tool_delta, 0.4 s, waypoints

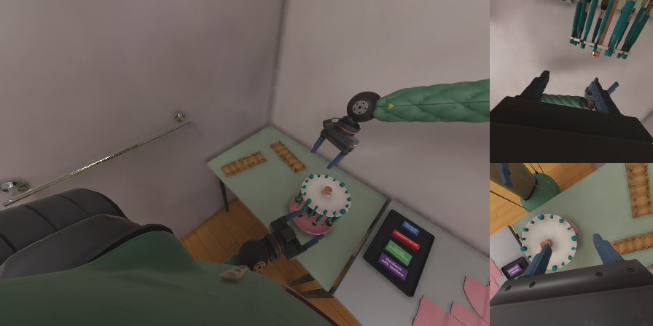R 294 466 417, -31 94 -14, -43 0 90, 80. L 209 534 189, 90 0 44, -44 0 90, 80. Base. Camera 1565, 0 77 64, 100 0 0

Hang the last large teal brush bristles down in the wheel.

done
